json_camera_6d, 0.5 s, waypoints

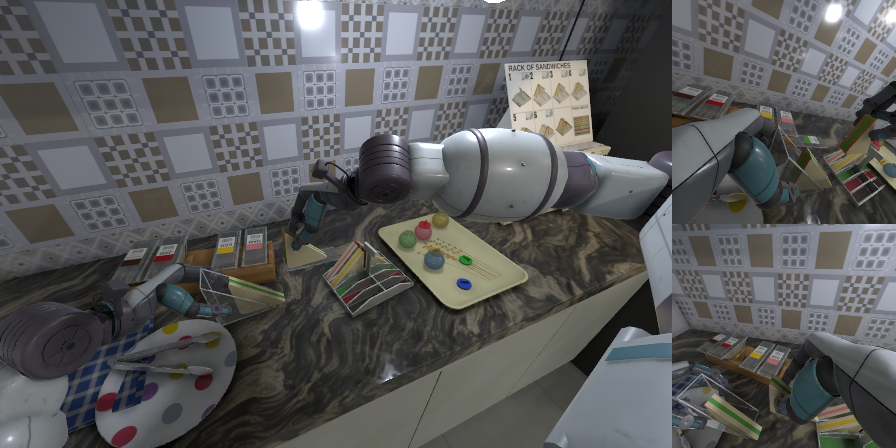R -85 29 579, -47 81 35, -34 -53 77, 6, tips 22 40 152, 24 78 154, 9 56 79. L -238 152 566, 73 36 58, 36 51 -78, 51, tips 21 -22 153, 30 -93 155, 6 -94 154. Base. Head -34 35. Camera 596, 0 -82 -57
{"right": {"position": [-0.085, 0.029, 0.579], "rotation": [-0.814, -0.244, -0.527, -0.340, -0.534, 0.774], "gripper": 0.006, "thumb": [0.022, 0.040, 0.152], "index": [0.024, 0.078, 0.154], "middle": [0.009, 0.056, 0.079]}, "left": {"position": [-0.238, 0.152, 0.566], "rotation": [0.578, -0.778, -0.245, 0.362, 0.513, -0.778], "gripper": 0.051, "thumb": [0.021, -0.022, 0.153], "index": [0.030, -0.093, 0.155], "middle": [0.006, -0.094, 0.154]}, "base": [0.000, 0.000, 0.000], "head": [-0.598, 0.607]}

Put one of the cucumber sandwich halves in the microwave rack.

{"right": {"position": [0.030, -0.015, 0.621], "rotation": [-0.716, -0.305, -0.628, -0.433, -0.512, 0.742], "gripper": 0.000, "thumb": [0.022, 0.045, 0.151], "index": [0.024, 0.074, 0.153], "middle": [0.009, 0.056, 0.079]}, "left": {"position": [-0.237, 0.154, 0.568], "rotation": [0.506, -0.808, -0.301, 0.363, 0.516, -0.776], "gripper": 0.037, "thumb": [0.024, -0.060, 0.143], "index": [0.029, -0.068, 0.148], "middle": [0.006, -0.080, 0.150]}, "base": [0.000, 0.000, 0.000], "head": [-0.598, 0.607]}
